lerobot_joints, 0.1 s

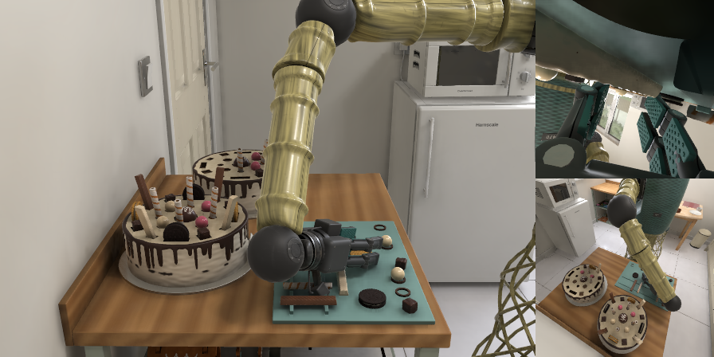R joints 97 2 42 76 148 112 -154, 596 -17 38, -83 -46 -31, 48 -88 0, 48. Torso joints 704. Base. Camera 1002 798 512, -26 -90 -35, -96 28 -2
{"j1.pos": 97.0, "j2.pos": 1.9, "j3.pos": 42.2, "j4.pos": 76.4, "j5.pos": 147.7, "j6.pos": 111.6, "j7.pos": -154.1, "grip.pos": 42, "t1.pos": 703.7, "forward.pos": 0.0, "left.pos": 0.0, "turn_left.pos": 0.0}

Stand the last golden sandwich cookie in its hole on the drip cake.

{"j1.pos": 97.0, "j2.pos": 1.9, "j3.pos": 42.2, "j4.pos": 76.4, "j5.pos": 147.7, "j6.pos": 111.7, "j7.pos": -154.2, "grip.pos": 36, "t1.pos": 703.7, "forward.pos": 0.0, "left.pos": 0.0, "turn_left.pos": 0.0}
